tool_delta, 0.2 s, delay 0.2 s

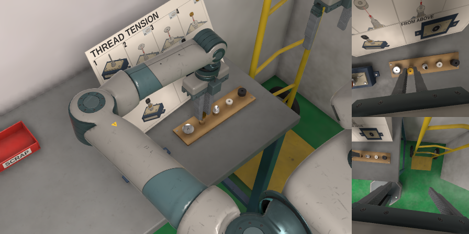R 421 857 963, 0 100 0, 81 0 59, 128. L 87 1041 830, -1 100 -1, 77 1 64, 21. Base. Camera 1097, 1 79 62, 100 -1 0

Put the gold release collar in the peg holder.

R500500500500500500500 L500500504500500500479 B500500500
